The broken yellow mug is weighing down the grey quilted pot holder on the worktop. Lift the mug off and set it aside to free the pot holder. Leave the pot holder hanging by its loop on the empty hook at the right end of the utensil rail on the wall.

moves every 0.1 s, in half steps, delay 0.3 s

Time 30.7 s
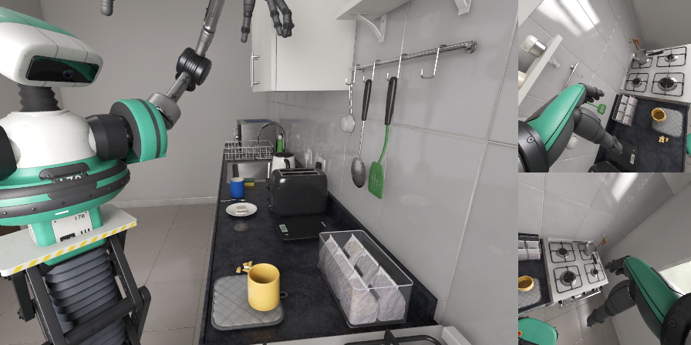C517 R454472349500600500577500437096t515488623i521606624m504606625r487607622l472604602e371467328 L500468427500600500423500563096t515512623i521394624m504394625r487393622l472396602e443481486

hold
L499514496500504500500
L499538489500510500500
R500500500 L497568480500518500500
L497592474500524500500
L498606470500526500500
L499610468499528502500
L499608468499528502500
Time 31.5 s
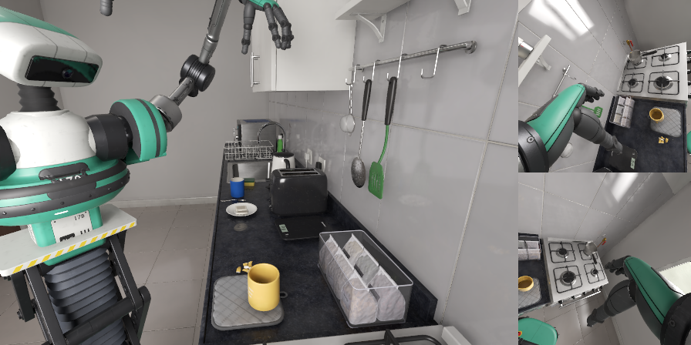C517 R454472349500600500577500437096t515488623i521606624m504606625r487607622l472604602e371467328 L499477425501600500428500570096t515512623i521394624m504394625r487393622l472396602e446486489

L497608468500528500500
L497608468500526500500
L496610470500524500500
L496610470499524502500
L496608470500522500500
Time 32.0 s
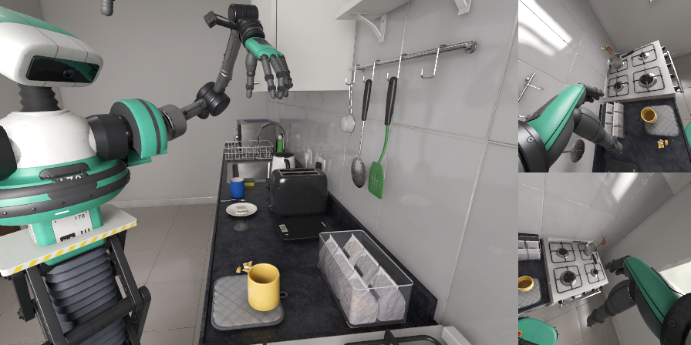C517 R454472349500600500577500437096t515488623i521606624m504606625r487607622l472604602e371467328 L499505417501600500447500585096t515512623i521394624m504394625r487393622l472396602e456508495

L496610470500520500500
L496610470500518500500
L496610472499516502500e485594479
L495608474502516501500
L495608474502514501500
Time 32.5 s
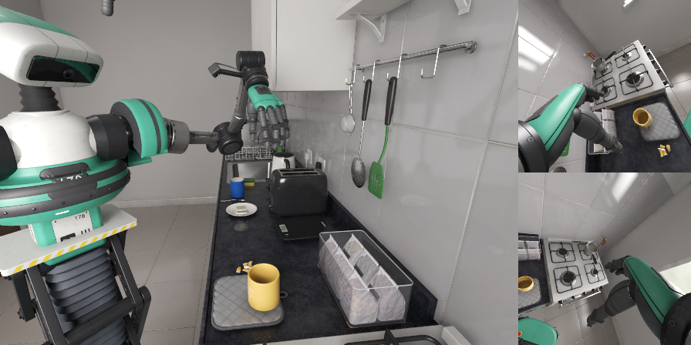C517 R454472349500600500577500437096t515488623i521606624m504606625r487607622l472604602e371467328 L499534409500600500464501593096t515512623i521394624m504394625r487393622l472396602e469542487

L495608474500514500500
L497610474500512500500
L498610472500510500500
L498610472500510500500
L495610474500510500500
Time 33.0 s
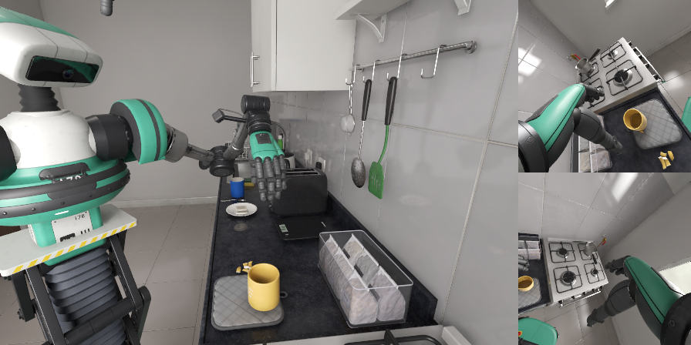C517 R454472349500600500577500437096t515488623i521606624m504606625r487607622l472604602e371467328 L498561402500600500477500597096t515512623i521394624m504394625r487393622l472396602e463563483

L497606476501510498500
L497598476499510498500
L497580480498508499500
L498556487
L498530493500502500500
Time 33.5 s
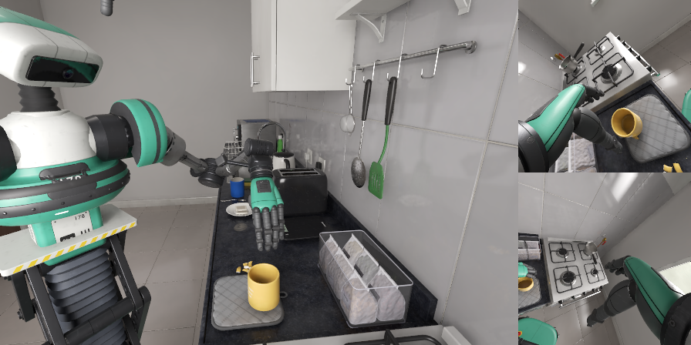C517 R454472349500600500577500437096t515488623i521606624m504606625r487607622l472604602e371467328 L498589395500600501486499599096t515512623i521394624m504394625r487393622l472396602e454574482

L499512496
hold
hold
hold
hold
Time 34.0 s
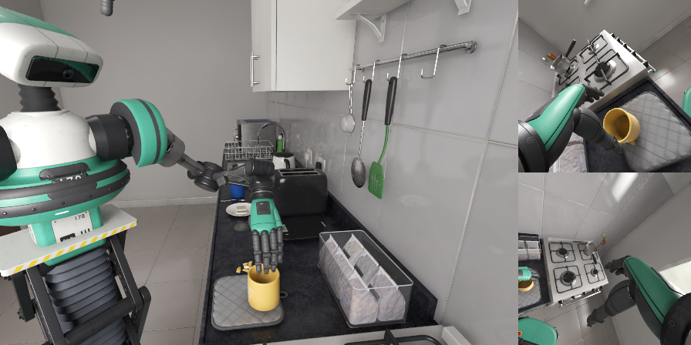C517 R454472349500600500577500437096t515488623i521606624m504606625r487607622l472604602e371467328 L497600393500600500489500599096t515512623i521394624m504394625r487393622l472396602e451578481

L501516504
L502536507
L502554507
L502558507
L501558504
L499554502
L498542499
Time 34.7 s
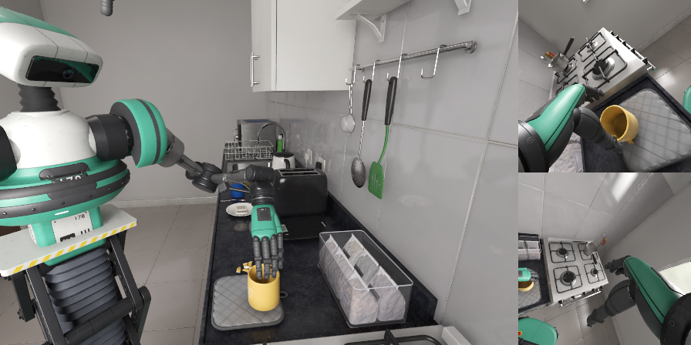C517 R454472349500600500577500437096t515488623i521606624m504606625r487607622l472604602e371467328 L498604393500600500489500599096t515512623i521394624m504394625r487393622l472396602e448579482

L498530499
L498516499
hold
hold
Lt500498501i500502501m500503500r500503500l500502501
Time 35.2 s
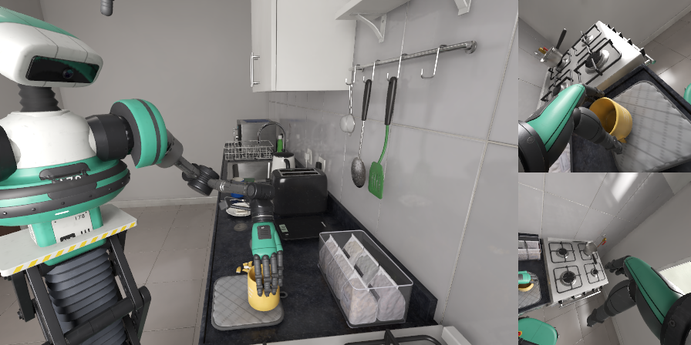C517 R454472349500600500577500437096t515488623i521606624m504606625r487607622l472604602e371467328 L498618394499600500489500599096t515512623i521394624m504394625r487393622l472396602e445582482

Lt500496501i500505501m500505500r500505500l500503502
Lm500505500r500505500
Lt500493501i500506500m500505500r500505500
Lt500494500i500505500m500505500r500505500l500503502
Lt500495500i500505500m500505500r500505500l500504502
Lt500496500i500505500m500505500r500505500
